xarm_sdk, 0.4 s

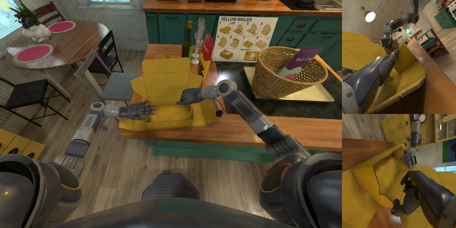R 528 -85 92, 53 18 -83, -25 97 5, 29, tips 16 16 107, 16 77 108, 6 44 74, -10 40 66, -21 39 60. L 472 164 2, 8 -60 -80, -5 80 -60, 23, tips 56 -104 74, 22 -132 108, 4 -151 106, -18 -145 97, -46 -128 77. Base. Head 0 57. Camera 102 0 626, 54 0 -84, 0 -100 0
right.set_servo_cartesian([528.1, -85.0, 92.1, 176.5, 33.8, -167.5])
right.set_gripper_position(260)
right.move_thumb(16.0, 16.1, 107.0)
right.move_index(16.3, 77.3, 107.7)
right.move_middle(6.0, 43.5, 73.9)
right.move_ring(-9.6, 40.0, 65.9)
right.move_little(-21.1, 38.8, 59.6)
left.set_servo_cartesian([471.7, 164.2, 2.1, -143.0, 1.9, -175.2])
left.set_gripper_position(201)
left.move_thumb(55.7, -103.8, 74.2)
left.move_index(22.5, -132.3, 108.4)
left.move_middle(4.1, -150.7, 105.6)
left.move_ring(-17.6, -144.7, 97.5)
left.move_little(-46.4, -127.8, 77.1)
base.move(0.0, 0.0, 0.0)
head.move(-0.2, 57.1)

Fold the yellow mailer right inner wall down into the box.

right.set_servo_cartesian([528.6, -84.9, 91.8, 176.5, 33.8, -167.5])
right.move_thumb(16.7, 16.0, 107.0)
right.move_middle(6.0, 43.4, 73.2)
right.move_ring(-9.7, 40.0, 65.8)
right.move_little(-20.9, 38.8, 59.7)
left.set_servo_cartesian([468.4, 162.7, -6.0, -144.1, 1.9, -175.8])
left.set_gripper_position(177)
left.move_thumb(55.3, -104.2, 73.9)
left.move_index(25.8, -127.0, 112.2)
left.move_middle(4.1, -153.2, 102.2)
left.move_ring(-17.6, -144.9, 97.3)
left.move_little(-33.4, -126.4, 82.0)
base.move(-0.2, -0.1, 0.0)
head.move(-0.2, 57.0)
